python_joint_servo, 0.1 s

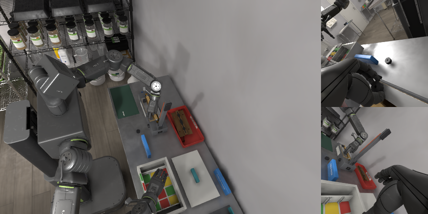R joints 119 119 -121 125 124 -47 -56, 365 -340 1042, 31 33 -89, 61 65 45, 81, tips 13 -11 103, 18 89 104, 3 89 105, -11 90 102, -24 88 86. L joints 87 33 -105 81 129 -68 -89, 487 90 934, 0 0 -100, 56 83 0, 22, tips 14 -23 104, 20 -56 105, 5 -57 104, -9 -35 47, -18 -35 43. Torso joints 757. Base. Camera 232 -575 1978, 26 54 -80, 93 -35 7
right.servo_j([2.071, 2.069, -2.104, 2.189, 2.169, -0.815, -0.973])
right.gripper.move(0.081)
right.move_thumb(0.013, -0.011, 0.103)
right.move_index(0.018, 0.089, 0.104)
right.move_middle(0.003, 0.089, 0.105)
right.move_ring(-0.011, 0.090, 0.102)
right.move_little(-0.024, 0.088, 0.086)
left.servo_j([1.523, 0.572, -1.838, 1.411, 2.253, -1.186, -1.553])
left.gripper.move(0.022)
left.move_thumb(0.014, -0.023, 0.104)
left.move_index(0.020, -0.056, 0.105)
left.move_middle(0.005, -0.057, 0.104)
left.move_ring(-0.009, -0.035, 0.047)
left.move_little(-0.018, -0.035, 0.043)
torso.move(0.757)
base.move(0.000, 0.000, 0.000)

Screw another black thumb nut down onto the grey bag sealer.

right.servo_j([2.071, 2.071, -2.109, 2.189, 2.169, -0.812, -0.978])
right.move_thumb(0.013, -0.010, 0.104)
right.move_little(-0.023, 0.088, 0.086)
left.servo_j([1.593, 0.709, -1.943, 1.648, 2.148, -0.792, -1.049])
left.gripper.move(0.029)
left.move_thumb(0.013, -0.018, 0.104)
left.move_index(0.020, -0.060, 0.105)
left.move_middle(0.005, -0.061, 0.105)
left.move_ring(-0.009, -0.034, 0.050)
torso.move(0.759)
